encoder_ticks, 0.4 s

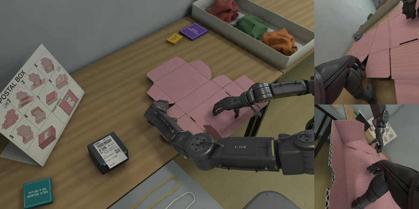R joints 36 28 -65 110 19 -60 25, 470 8 15, 19 0 -98, 69 71 13, 81, tips 14 -9 103, 18 90 104, 3 89 105, -11 90 102, -24 88 86. L joints 59 33 -69 48 113 -44 -65, 655 210 6, 11 -15 -98, -58 79 -19, 25, tips 13 -14 90, 14 -66 91, 5 -36 62, -8 -33 56, -18 -33 50. Torso joints 697. Base. Camera -7 832 1076, 50 -44 -74, -65 -76 1
2460,2366,1303,3299,2270,1363,2331,81,14,-9,103,18,90,104,3,89,105,-11,90,102,-24,88,86,2722,2427,1259,2596,3334,1543,1312,25,13,-14,90,14,-66,91,5,-36,62,-8,-33,56,-18,-33,50,697,0,0,2048

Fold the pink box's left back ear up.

2463,2365,1304,3288,2288,1368,2326,81,15,-6,103,18,89,104,4,89,105,-11,90,102,-24,88,86,2725,2418,1247,2617,3313,1563,1349,24,13,-14,90,13,-65,91,5,-36,62,-8,-33,56,-18,-33,50,697,0,0,2048
